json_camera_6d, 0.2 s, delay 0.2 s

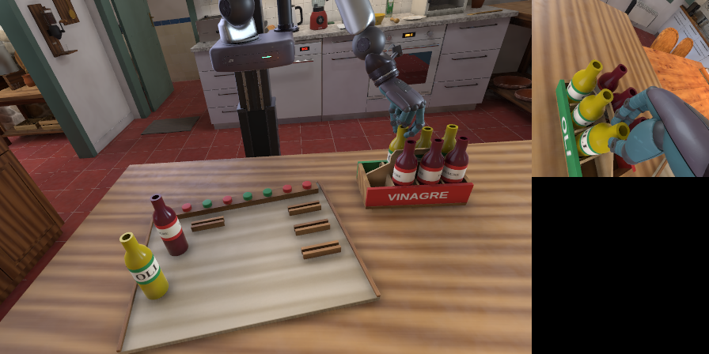R 361 -124 741, 11 81 58, 68 36 -64, 15, tips 15 31 124, 23 60 125, 6 62 126, -10 43 56, -22 42 51. Base. Camera 559, -12 -81 -58
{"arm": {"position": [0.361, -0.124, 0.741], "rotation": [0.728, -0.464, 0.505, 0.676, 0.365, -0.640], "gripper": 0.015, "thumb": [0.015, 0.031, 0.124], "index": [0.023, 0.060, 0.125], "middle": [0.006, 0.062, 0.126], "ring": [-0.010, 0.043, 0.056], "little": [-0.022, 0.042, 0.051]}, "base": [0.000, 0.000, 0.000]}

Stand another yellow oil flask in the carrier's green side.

{"arm": {"position": [0.362, -0.116, 0.746], "rotation": [0.728, -0.463, 0.505, 0.676, 0.364, -0.641], "gripper": 0.001, "thumb": [0.016, 0.053, 0.116], "index": [0.022, 0.049, 0.121], "middle": [0.005, 0.050, 0.120], "ring": [-0.011, 0.043, 0.056], "little": [-0.022, 0.042, 0.050]}, "base": [0.000, 0.000, 0.000]}
